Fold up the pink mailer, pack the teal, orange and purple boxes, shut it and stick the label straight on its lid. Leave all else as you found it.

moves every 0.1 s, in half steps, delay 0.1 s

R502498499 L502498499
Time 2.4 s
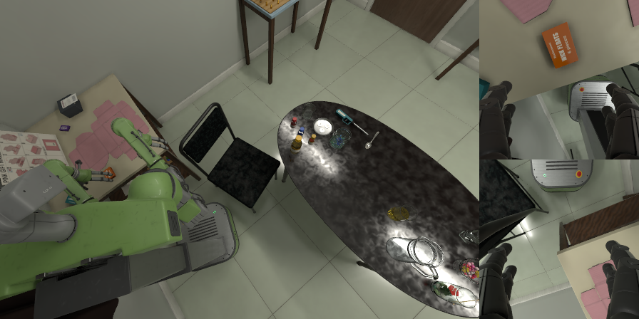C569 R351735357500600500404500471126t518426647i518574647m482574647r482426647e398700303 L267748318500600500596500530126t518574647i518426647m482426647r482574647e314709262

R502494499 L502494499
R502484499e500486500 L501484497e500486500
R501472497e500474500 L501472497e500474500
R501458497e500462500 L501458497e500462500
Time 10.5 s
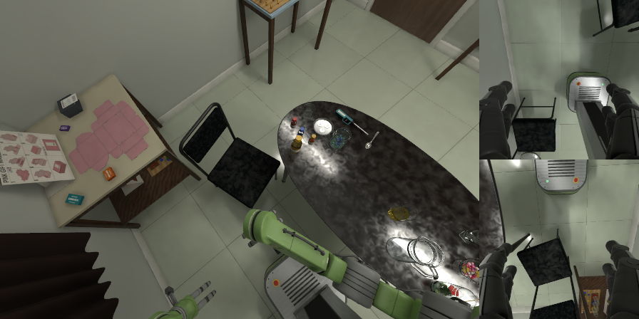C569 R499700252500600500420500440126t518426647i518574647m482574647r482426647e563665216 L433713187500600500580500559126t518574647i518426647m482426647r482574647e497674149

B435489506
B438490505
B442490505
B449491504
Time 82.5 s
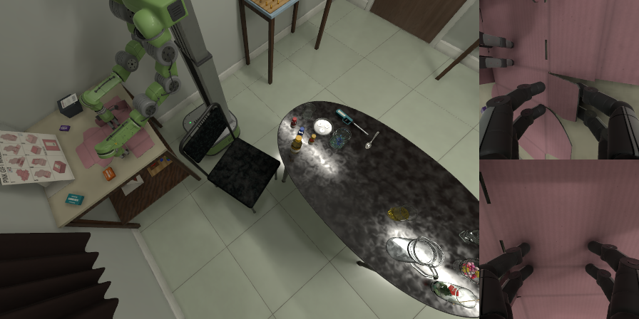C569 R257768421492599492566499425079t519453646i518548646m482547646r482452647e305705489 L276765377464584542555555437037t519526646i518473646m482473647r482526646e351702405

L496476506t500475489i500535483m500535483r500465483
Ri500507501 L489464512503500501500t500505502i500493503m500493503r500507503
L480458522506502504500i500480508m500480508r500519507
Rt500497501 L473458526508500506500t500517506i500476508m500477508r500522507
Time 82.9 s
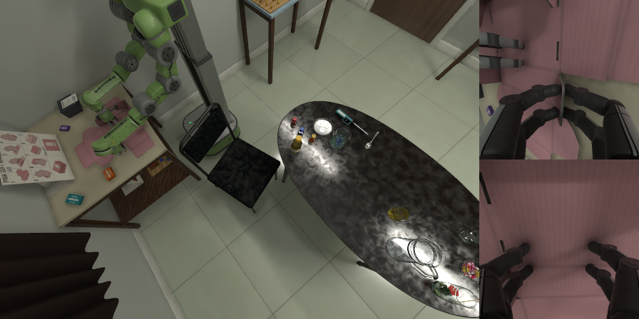C569 R257768420492599492566499425079t518453647i518548646m482547646r482452647e305705489 L274760379463583542554556438009t519515643i518490642m482490642r482513643e351700406

L468472536511500509500t500506502i500489503m500490503r500514503
L463482542513500513500i500498500m500498500r500504501
Rt500497500 L460498545515500512500m500502499r500497499
Ri500507502 L460510545515500512500t500498500r500494498
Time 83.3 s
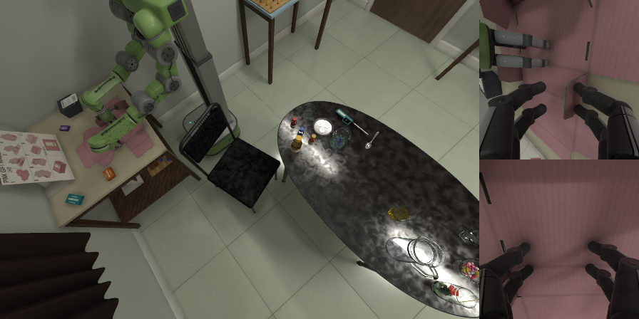C569 R257768420492599492566500425079t518453647i518548646m482547646r482452647e305705489 L268754385459578548551563441037t519527647i518474647m482474648r482531648e350699408

L467524539512500511500
L472534530509500508500t500498500r500495499
Ri500507501 L479538524506500504500
L485536518r500499500
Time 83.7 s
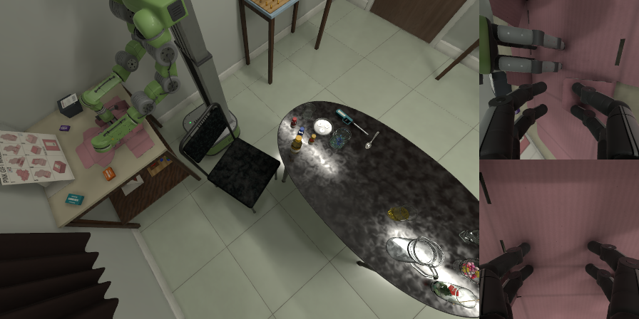C569 R257767420492599491566499425079t518453647i518548647m482547646r482452647e305705489 L261759394453570554546572447034t519525647i518475647m482475647r482525646e348702409

L491524509
L496504501
L509464489t500501500
L521428476
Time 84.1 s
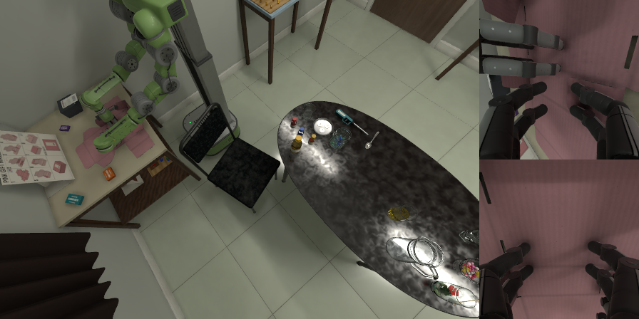C569 R257768420492599491566499425079t518453647i518548647m482547646r482452647e305705489 L259762396453569555546572448032t519523647i518475647m482475647r482524646e346703409

L535410459
Ri500506500 L542416450497500499500t500497500i500503500m500503500r500498500
L528446459485498492500t500496499i500505499m500505499r500495499
L508478474470498487500t500488496i500517495m500517495r500484495
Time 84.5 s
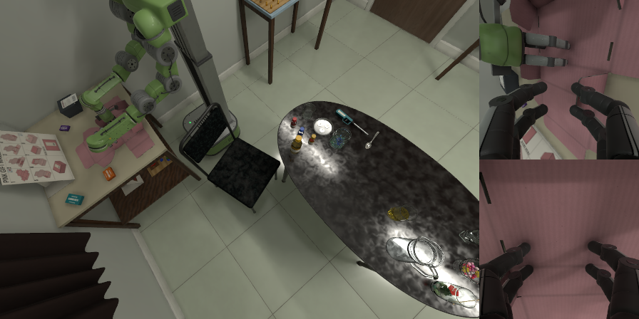C569 R257768420492599492566499425079t518453647i518548647m482547646r482452647e305705489 L266745387453571553546571446030t519523647i518476647m482476647r482523646e350698408

Ri500506501 L495496485463496485500t500497499i500504499m500504499r500497499
L491498486463494483500t500502501i500498501m500498501r500502501
L494500487463494483500r500507503
L493498485461494484500
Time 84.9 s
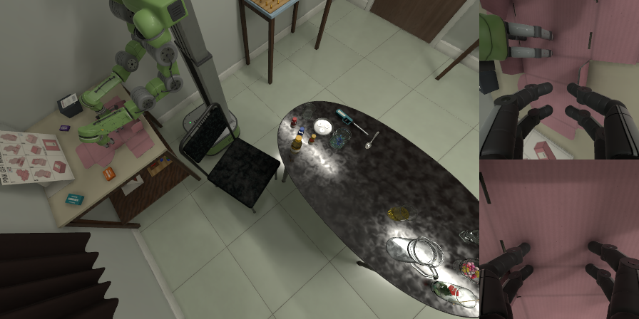C569 R257768420492599492566499425079t518453647i518548646m482547646r482452647e305705489 L266744383460586531555550433021t519519646i518482646m482482646r482518645e350696412

L494502487461494484500
L492502490461494484500
L493508492461496484500
L492512494463494483500
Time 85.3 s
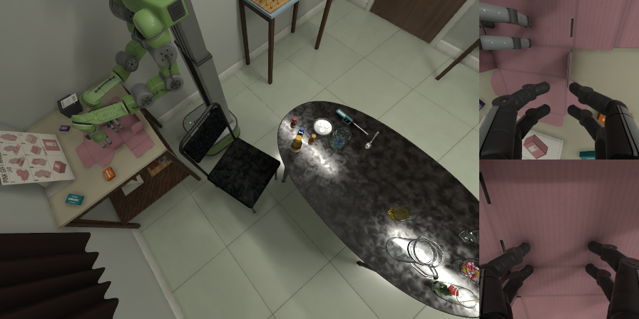C569 R257768420492599492566499425079t518453647i518548646m482547646r482452647e305705489 L265744380470595504562523425026t519521647i518479646m482480646r482521647e348697417

L492512496468494485500
L493508498475496489500
Ri500505502 L497506499485498494500
hold
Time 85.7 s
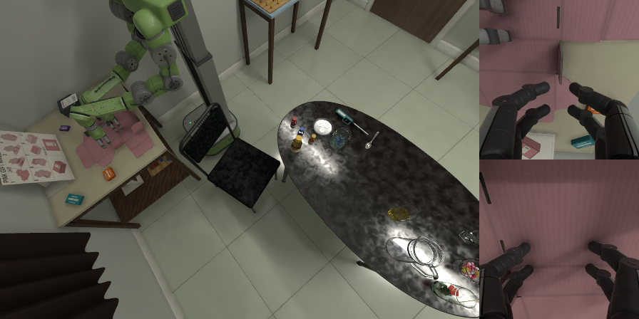C569 R257768420492599492566499425079t518453647i518548646m482547646r482452647e305705489 L264746378479596483565501424026t519521647i518479646m482479646r482521647e345699423

L500502500
hold
Ri500505501
hold
L494518496t500498499i500502499m500502499r500497499
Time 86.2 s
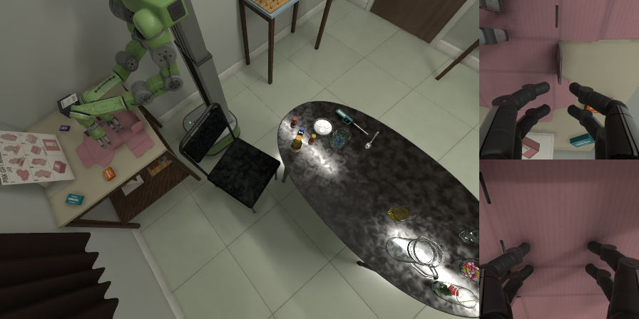C569 R257768420492599491566499425079t518453647i518548647m482547646r482452647e305705489 L264747378479596482566500425026t519521647i518479646m482479646r482521647e345699423

L488546489t500495499i500508498m500508498r500492498
L485560486t500499500i500502500m500502500r500498500
L488550489t500495499i500507498m500507498r500493498
L492530494t500498501i500501501m500501501r500498501
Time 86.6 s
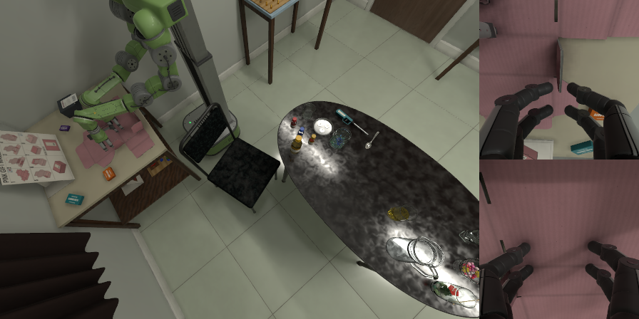C569 R257768420492599491566499425079t518453647i518548647m482547646r482452647e305705489 L262755376479596482566500425019t519518646i518483645m482484646r482517646e343701422

Rt500498500 L496512499t500497501i500502501m500502501r500497501
Lt500497501i500501502m500501502r500498502
L499502503t500495500i500503501m500503501r500496501
Ri500504501 Lt500495500i500505500m500505500r500495500
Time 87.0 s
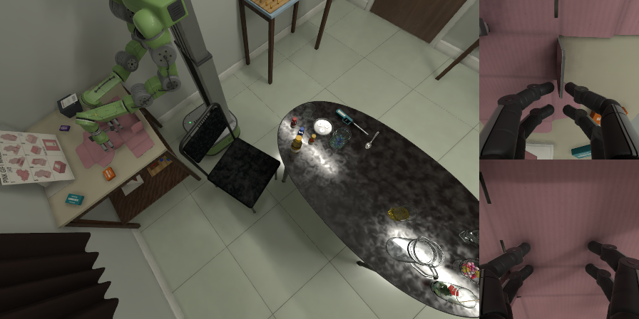C569 R257768420492599491566499425079t518453646i518548647m482547646r482452647e305705489 L262758376479596482566500425012t519514647i518485647m482486647r482513647e343702422

L498500501t500495500i500505500m500505500r500494500
L498500501t500495500i500505500m500505500r500494500
L497500503t500495500i500505500m500505500r500494500
L503494508499502503500t500495500i500505500m500505500
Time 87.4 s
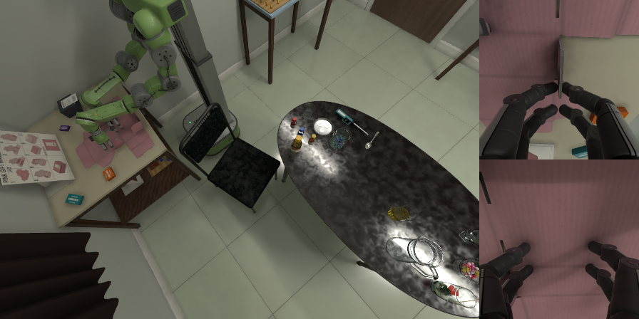C569 R257768420492599491566499425079t518453646i518548647m482547646r482452647e305705489 L261758376479596482566500425001t519508647i518491647m482491647r482507647e343702422

L513482513496502506500t500497499i500505498m500504498r500495498
L523476520494500506500t500493496i500511494m500510495r500489494
R504526505 L529474524494498506500t500489493i500518490m500516491r500483490
Ri500503501 L530478526494500506500
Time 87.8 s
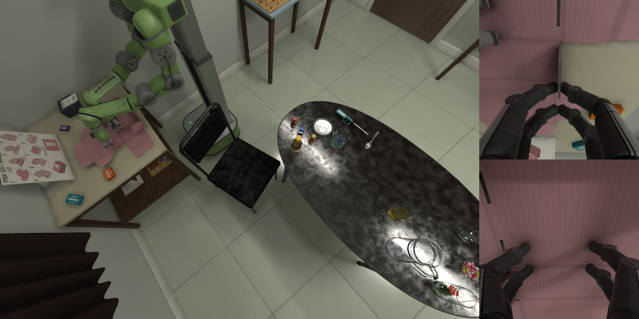C569 R257768420492599492566499425079t519453646i518548646m482547646r482452647e305705489 L264754379475595479565500424000t518507647i518492647m482493646r482505647e347704425

Rt500498501 L530484526494500508500t500488494i500517492m500517492r500483491
L530488528494500508500
L534492531494500506500
L535498530494500506500
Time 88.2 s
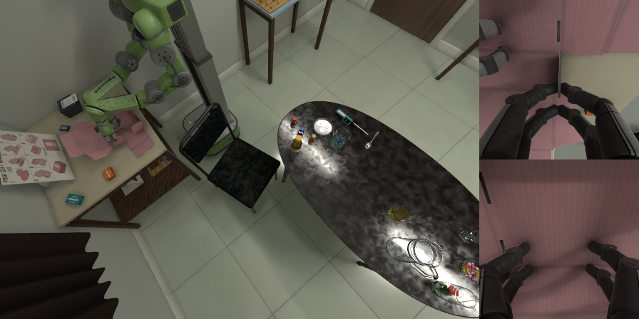C569 R257768420492599492566499425079t519453647i518548646m482547646r482452647e305705489 L270751384469592474565501424000t518507646i518493646m482493646r482504646e357708431

L534504531494500506500
L534510531494500506500
L533514529494500506500
L532520527494500506500
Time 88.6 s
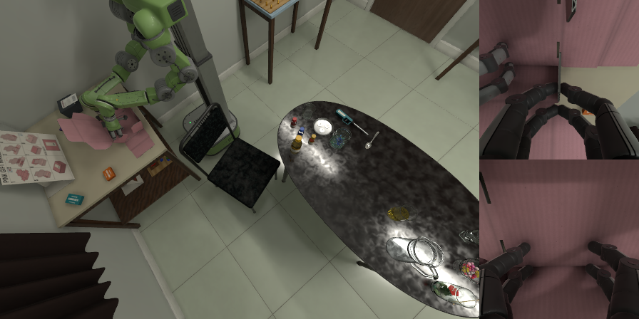C569 R257768420492599492566499425079t519452647i518548646m482547646r482452647e305705489 L277751390464588469565500424000t518506646i518493647m482494646r482504646e368712437

L528526527494500506500
R509506516502500499500t500504500i500495501m500494500r500505500 L522524520496500506500
R522468533505500496500t500510500i500489500m500488500r500511500 L512516511
R522430547507500496500t500511500m500488500r500512500
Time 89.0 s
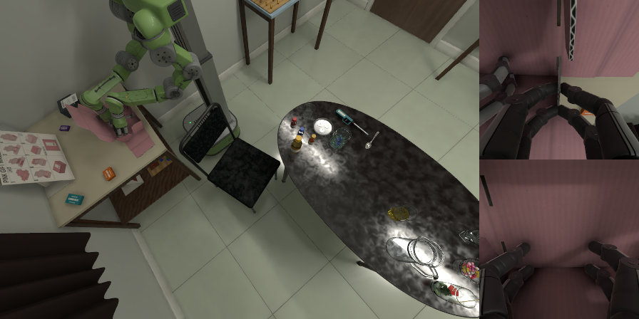C569 R258767422493600493566499425077t518454647i518547647m482545646r482454647e306705489 L282753394459584466565501424000t518506646i518493647m482494646r482503646e377716441

R515404552506500494500t500510500i500489500m500488500r500512500
R498410562508500491500t500511500i500488500m500490500r500511500e496466520
R475422570509500491500t500504499i500493499m500494499r500506499e484478516
R460448570t500501500i500499500m500499500r500502500e480490515
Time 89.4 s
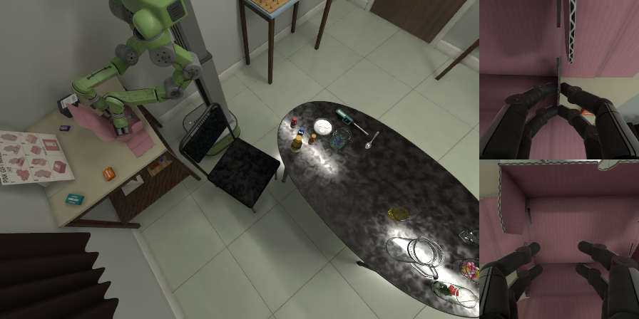C569 R259750433498600497565499424048t518468647i518532647m482531647r482468647e308699495 L282753394459584466565501424000t518506646i518493647m482495646r482503645e379716442

R455480561t500503500i500497500m500498500r500503500e483498518
R467502545504498499500t500505499i500494499m500495499r500506499e488502515
R484502522t500502500i500498500m500498500r500502500e494502506
Rt500502500i500497500m500497500r500503500e498502501
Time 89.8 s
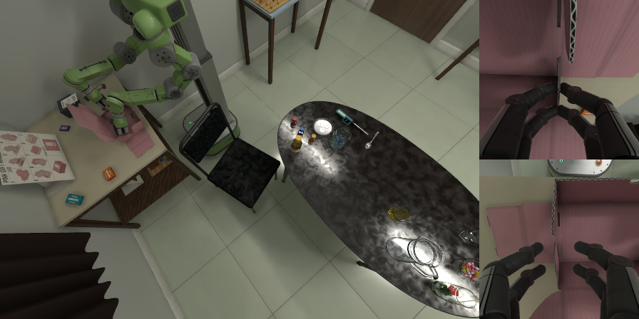C569 R252746444500600499566500424042t518471646i518529646m482528646r482472647e305698499 L282753394459584465565501424000t518506646i518493647m482495646r482503645e378717442

Rt500506499i500492499m500492499r500508498
Rt500502500i500498500m500498500r500502500 Li499517491
Rt500499501i500502501m500503501r500497501 Li499517492
Rt500497501 Li499517491r500485493
